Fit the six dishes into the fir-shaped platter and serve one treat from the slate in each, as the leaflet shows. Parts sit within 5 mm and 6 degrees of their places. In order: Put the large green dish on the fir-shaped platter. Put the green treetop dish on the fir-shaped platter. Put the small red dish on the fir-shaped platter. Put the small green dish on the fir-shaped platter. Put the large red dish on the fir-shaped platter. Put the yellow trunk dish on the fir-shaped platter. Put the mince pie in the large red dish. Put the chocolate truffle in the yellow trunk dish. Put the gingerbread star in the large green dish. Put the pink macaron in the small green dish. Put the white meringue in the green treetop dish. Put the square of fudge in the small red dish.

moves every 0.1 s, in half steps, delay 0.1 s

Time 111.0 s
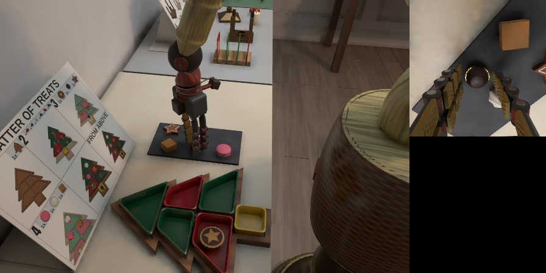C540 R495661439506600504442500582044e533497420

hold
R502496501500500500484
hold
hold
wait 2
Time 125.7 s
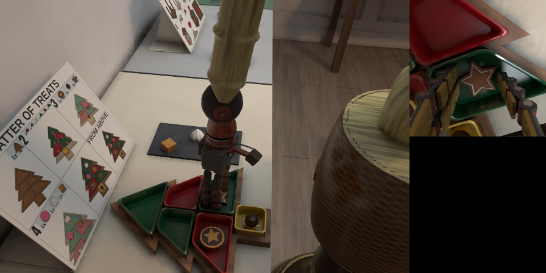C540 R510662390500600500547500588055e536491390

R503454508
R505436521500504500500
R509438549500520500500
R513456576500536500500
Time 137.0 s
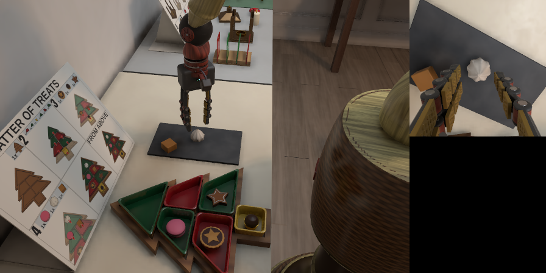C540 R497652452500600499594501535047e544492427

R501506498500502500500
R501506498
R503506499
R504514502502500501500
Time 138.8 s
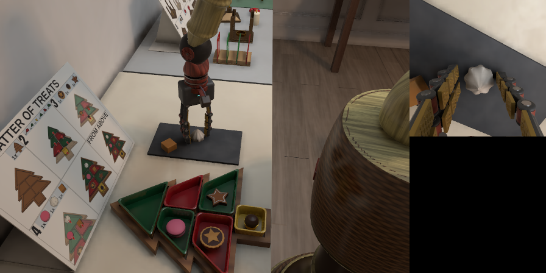C540 R496663453500600500594500534053e538501429

hold
hold
hold
hold
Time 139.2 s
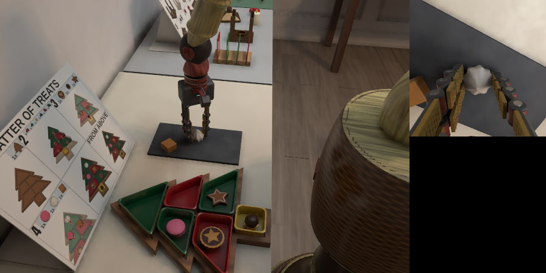C540 R496663453500600500594500534039e538501429

hold
R503488499
R503474499
R496452487
R486432466500498500500
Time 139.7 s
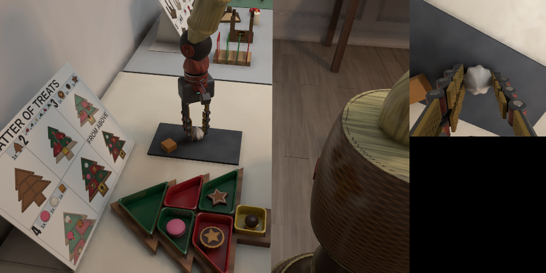C540 R496658451500600500594500534039e540497428

R470436435500494500500
R455458403500488500500
R447482383498484499500
R443492379498480499500
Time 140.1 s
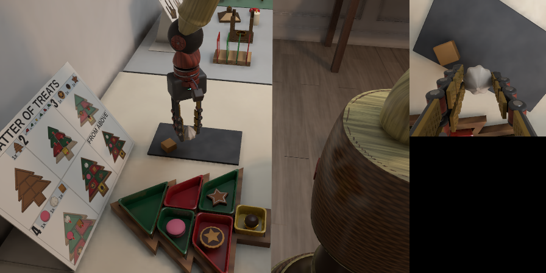C540 R486649429500600500590500543039e539490414

R445496380498480499500
R446498381499480502500
R448498382499480502500
R448500382497480501500
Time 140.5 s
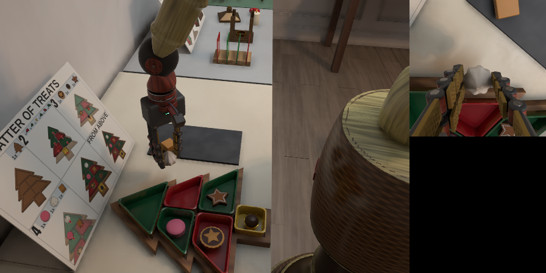C540 R474649403500600501583499556039e533492398

R449504389497480501500
R454512400497480501500
R466518426497484501500
R482522457497488501500
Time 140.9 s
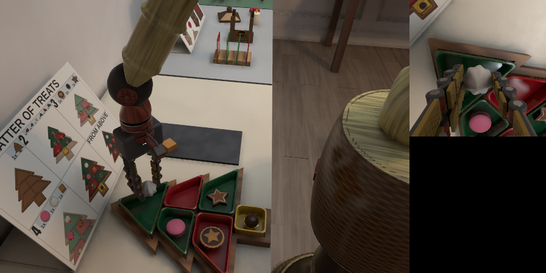C540 R465652385500600501576499565039e528498386

R493518483
R502506496
hold
hold
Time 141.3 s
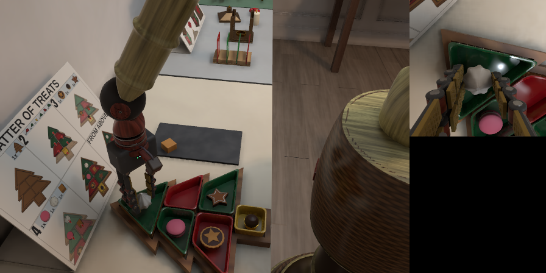C540 R464654382500600500574500567039e526500384

R502498501
R502504501
R504512502500498500500
R505522503
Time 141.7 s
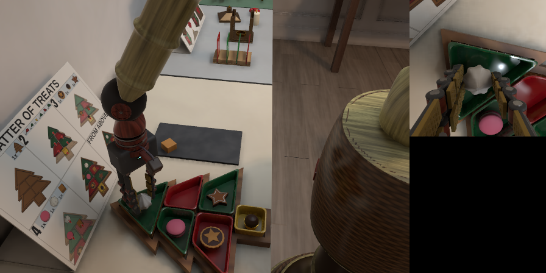C540 R464656382500600500574500568039e526501385

R505528503499498502500
R504524502
R502516501
R502506501
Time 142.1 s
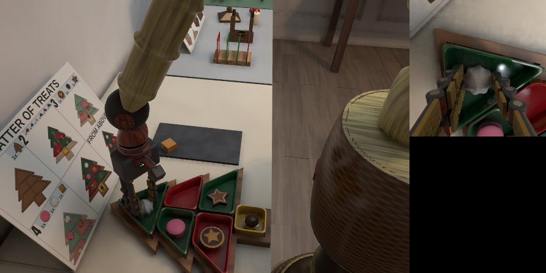C540 R464662383500600500573500568039e523505385

hold
hold
R504500502500500500508
hold
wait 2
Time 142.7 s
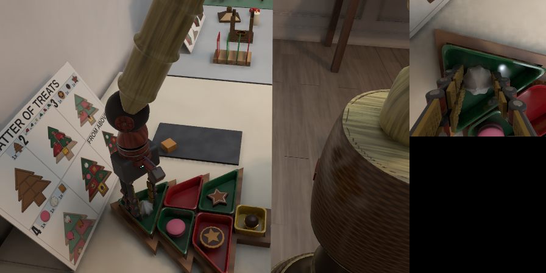C540 R465662383500600500573500568042e523505385

R502496501
hold
R501486498
R501472498
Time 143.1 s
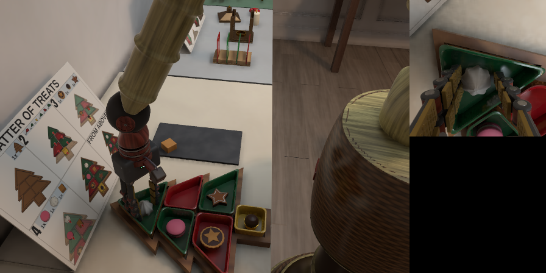C540 R465662383500600500573500568046e523505385

R503450511
R507430530
R513430563
R522452597501502498500
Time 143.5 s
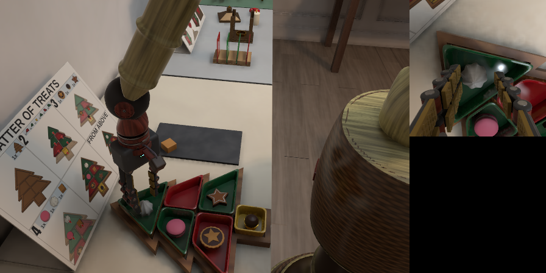C540 R465651387499600500573501568047e529496389

R525478618501504498500
R526492625
R526496625500504500500
R527498624
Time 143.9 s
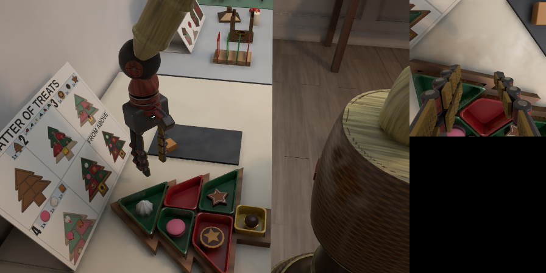C540 R470647412500600499574501567047e533494404

R527500615501504498500
R524506602503504499500
R517510581
R510512550502502501500
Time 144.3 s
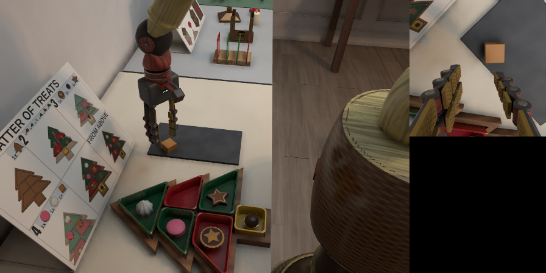C540 R475648436500600499576501564047e535496416

R506510523
hold
hold
hold
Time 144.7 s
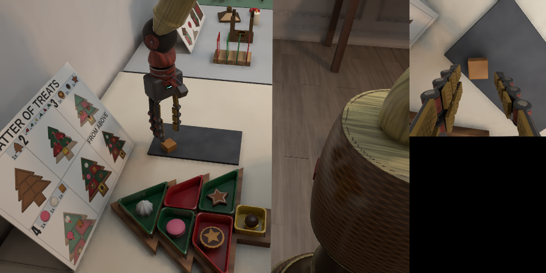C540 R476650441500600500577501564047e535497418

hold
R502512501
R502530501
R503542499
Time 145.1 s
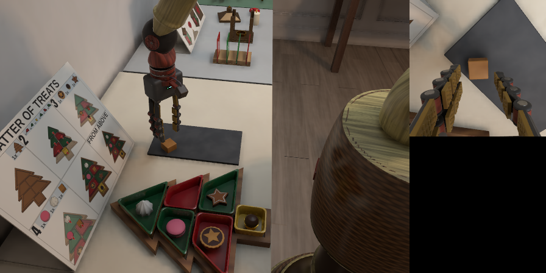C540 R476654441500600500577500564047e533499419

R503542499
R503530499
R504518500500500500500
hold
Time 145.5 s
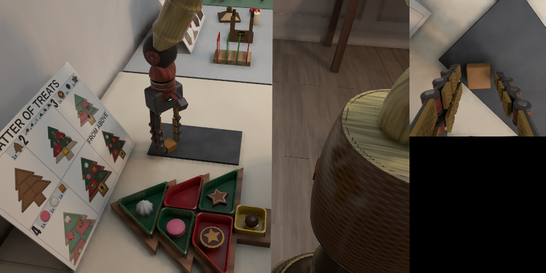C540 R476661441500600500577500564047e530504420

Re479504505
R502496501
hold
R502498501500500500484
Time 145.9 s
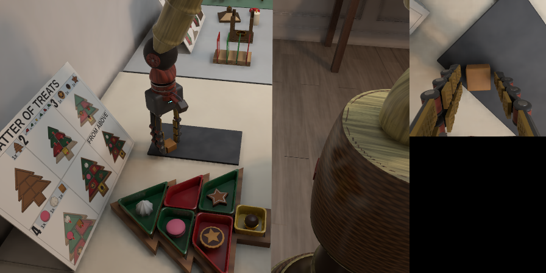C540 R476662441500600500577500564047e529504420

hold
hold
hold
hold
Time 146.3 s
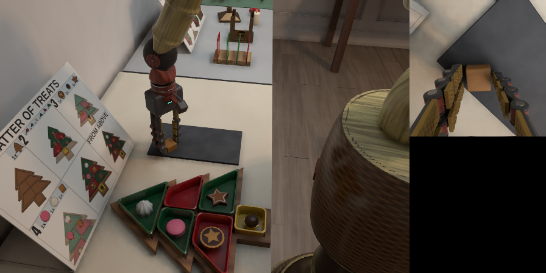C540 R476662441500600500577500564035e529504420

hold
R502494501
R502482501
R504466497
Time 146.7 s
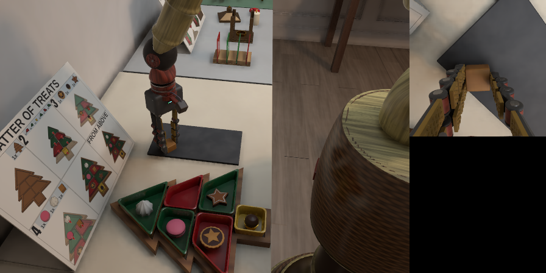C540 R476661441500600500577500564034e530503420

R506444483500498500500
R511430465500494500500
R518440433500482500500
R526464405500470500500
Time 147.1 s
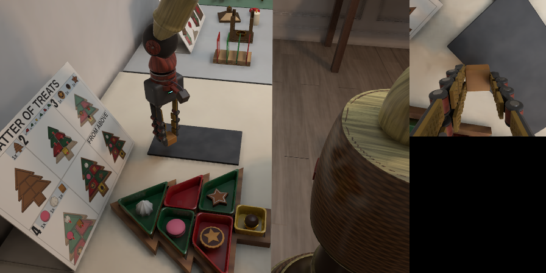C540 R478648433500600500573500569034e535493413

R529484391500462500500
R529494391498456499500
R531500390498454499500
R528502393498454499500
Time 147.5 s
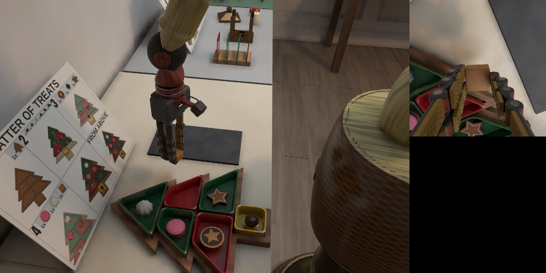C540 R483647409499600501548500588034e538488400

R528508402498456499500
R524516418498460499500
R517520448498470499500
R510520476497480501500
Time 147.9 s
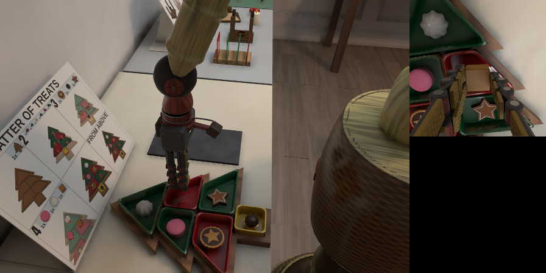C540 R488650391500600501521499598034e537488389

R505512494497490501500
hold
hold
hold
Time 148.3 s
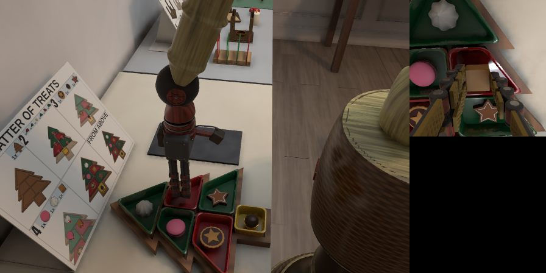C540 R488652390500600500517500599034e536489389

hold
R502508501
R502520501
R503528499
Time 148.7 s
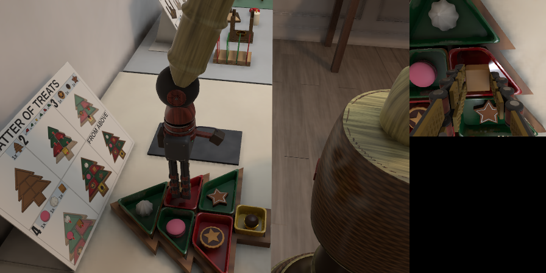C540 R488655390500600500517500599034e535491389

R502528501
R504522502
R504512502
R504504500
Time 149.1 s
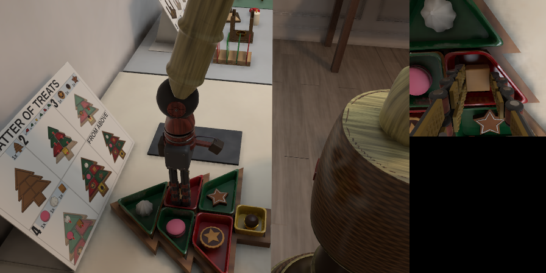C540 R488660390500600500517500599033e532495389

hold
hold
hold
R502498501500500500505
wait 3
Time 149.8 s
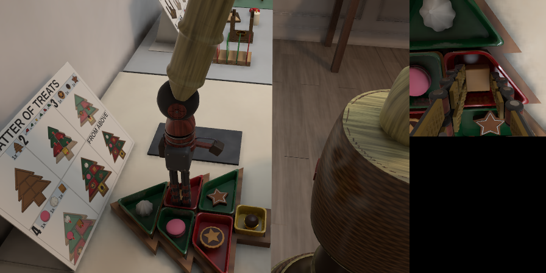C540 R488660390500600500517500599034e532496389

hold
hold
R502494501
R502484501
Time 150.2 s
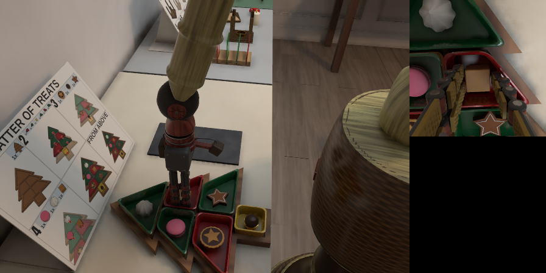C540 R488660390500600500517500599039e532496389

R503468499
R504444500
R504424500
R503408499
